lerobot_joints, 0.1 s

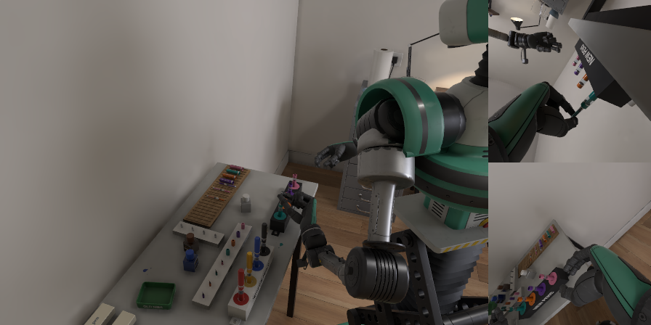R joints 32 14 -44 71 84 -47 31, 472 106 104, -42 86 -30, 87 29 -40, 26, tips 15 27 124, 24 67 125, 6 68 125, -10 40 67, -21 39 60. L joints -45 20 -3 104 23 53 -111, 300 320 125, 73 58 37, -62 79 -1, 0, tips 16 -38 124, 17 -55 126, 7 -45 63, -10 -43 56, -22 -42 50. Torso joints 324. Base. Camera -564 687 840, 81 -23 -54, -27 -96 0
{"right_j1.pos": 32.1, "right_j2.pos": 13.6, "right_j3.pos": -44.3, "right_j4.pos": 71.0, "right_j5.pos": 83.9, "right_j6.pos": -47.4, "right_j7.pos": 31.2, "right_grip.pos": 27, "right_thumb_x.pos": 15.1, "right_thumb_y.pos": 26.9, "right_thumb_z.pos": 124.0, "right_index_x.pos": 23.5, "right_index_y.pos": 67.1, "right_index_z.pos": 125.2, "right_middle_x.pos": 6.5, "right_middle_y.pos": 67.8, "right_middle_z.pos": 125.0, "right_ring_x.pos": -10.1, "right_ring_y.pos": 40.3, "right_ring_z.pos": 66.5, "right_little_x.pos": -21.0, "right_little_y.pos": 39.1, "right_little_z.pos": 60.1, "left_j1.pos": -45.0, "left_j2.pos": 19.7, "left_j3.pos": -2.8, "left_j4.pos": 104.1, "left_j5.pos": 23.3, "left_j6.pos": 53.1, "left_j7.pos": -111.5, "left_grip.pos": 0, "left_thumb_x.pos": 15.9, "left_thumb_y.pos": -37.7, "left_thumb_z.pos": 124.3, "left_index_x.pos": 16.9, "left_index_y.pos": -54.7, "left_index_z.pos": 125.6, "left_middle_x.pos": 6.7, "left_middle_y.pos": -45.4, "left_middle_z.pos": 62.6, "left_ring_x.pos": -10.0, "left_ring_y.pos": -43.1, "left_ring_z.pos": 55.5, "left_little_x.pos": -21.8, "left_little_y.pos": -41.5, "left_little_z.pos": 50.5, "t1.pos": 323.7, "forward.pos": 0.0, "left.pos": 0.0, "turn_left.pos": 0.0}

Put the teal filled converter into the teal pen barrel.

{"right_j1.pos": 32.1, "right_j2.pos": 13.6, "right_j3.pos": -44.3, "right_j4.pos": 70.9, "right_j5.pos": 84.0, "right_j6.pos": -47.4, "right_j7.pos": 31.1, "right_grip.pos": 27, "right_thumb_x.pos": 15.2, "right_thumb_y.pos": 26.7, "right_thumb_z.pos": 124.0, "right_index_x.pos": 23.3, "right_index_y.pos": 67.1, "right_index_z.pos": 125.2, "right_middle_x.pos": 6.5, "right_middle_y.pos": 67.8, "right_middle_z.pos": 124.9, "right_ring_x.pos": -10.2, "right_ring_y.pos": 40.4, "right_ring_z.pos": 66.5, "right_little_x.pos": -20.8, "right_little_y.pos": 38.6, "right_little_z.pos": 59.4, "left_j1.pos": -44.7, "left_j2.pos": 19.7, "left_j3.pos": -3.0, "left_j4.pos": 103.5, "left_j5.pos": 23.3, "left_j6.pos": 53.4, "left_j7.pos": -111.5, "left_grip.pos": 0, "left_thumb_x.pos": 17.4, "left_thumb_y.pos": -48.8, "left_thumb_z.pos": 120.5, "left_index_x.pos": 18.5, "left_index_y.pos": -42.6, "left_index_z.pos": 121.1, "left_middle_x.pos": 6.7, "left_middle_y.pos": -45.4, "left_middle_z.pos": 62.6, "left_ring_x.pos": -10.1, "left_ring_y.pos": -43.4, "left_ring_z.pos": 55.3, "left_little_x.pos": -21.1, "left_little_y.pos": -40.7, "left_little_z.pos": 51.0, "t1.pos": 323.9, "forward.pos": 0.0, "left.pos": 0.0, "turn_left.pos": 0.0}
